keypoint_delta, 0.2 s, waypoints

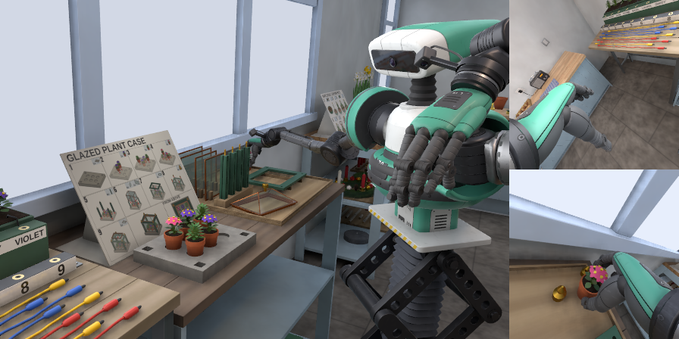R -8 497 1974, -34 93 17, -39 -30 87, 58, tips 15 10 125, 24 83 126, 6 83 125, -10 41 66, -21 39 59. L 238 178 601, 0 100 -1, 81 0 58, 96, tips 15 12 123, 21 -106 124, 4 -106 125, -13 -107 122, -28 -104 102. Base. Camera 550, 1 26 96, 100 -5 0

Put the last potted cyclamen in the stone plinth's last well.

R499505500504503496500500504t499500500i500500500m500499500r500500500l501500499 L500500500499500500499500500 B500500500
